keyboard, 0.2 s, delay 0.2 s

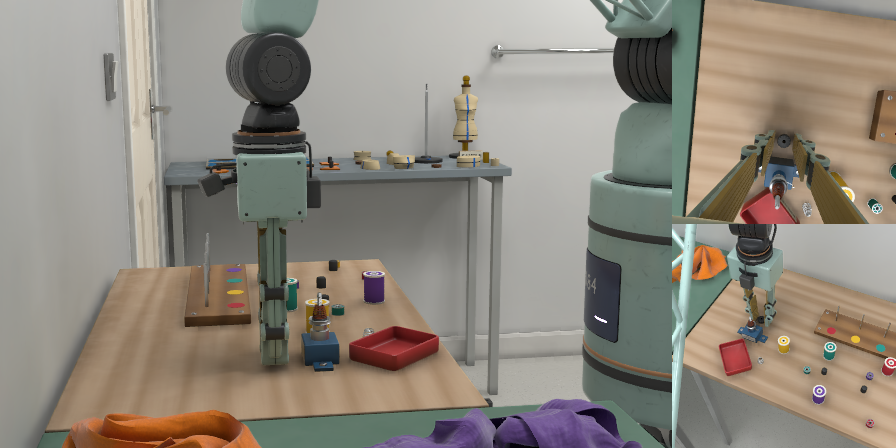R -82 360 1113, 0 100 0, -12 0 99, 36. Camera 389, 0 19 98, 100 1 0

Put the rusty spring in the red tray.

> d1 r34
